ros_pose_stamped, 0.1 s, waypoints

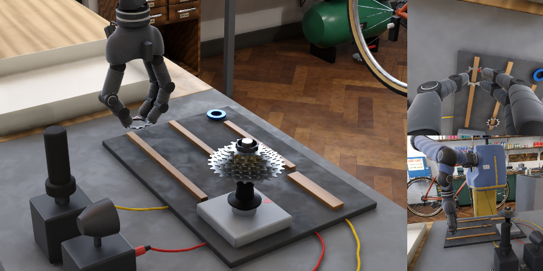R 856 -480 78, 0 0 -100, -100 3 0, 26, tips 0 -25 175, 15 24 177, -15 24 177. Camera 1470 461 630, -56 -68 -47, -78 63 1
pose: {position: {x: 0.8562, y: -0.4797, z: 0.0778}, orientation: {x: -0.697, y: 0.717, z: 0.003, w: 0.000}}
gripper: {position: 0.0260}
thumb: {thumb_x: 0.0000, thumb_y: -0.0248, thumb_z: 0.1755}
index: {index_x: 0.0152, index_y: 0.0238, index_z: 0.1773}
middle: {middle_x: -0.0152, middle_y: 0.0236, middle_z: 0.1773}

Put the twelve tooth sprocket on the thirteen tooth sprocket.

pose: {position: {x: 0.8584, y: -0.4304, z: 0.1267}, orientation: {x: -0.604, y: 0.797, z: 0.002, w: -0.001}}
gripper: {position: 0.0114}
thumb: {thumb_x: 0.0000, thumb_y: -0.0186, thumb_z: 0.1734}
index: {index_x: 0.0152, index_y: 0.0192, index_z: 0.1760}
middle: {middle_x: -0.0152, middle_y: 0.0200, middle_z: 0.1760}
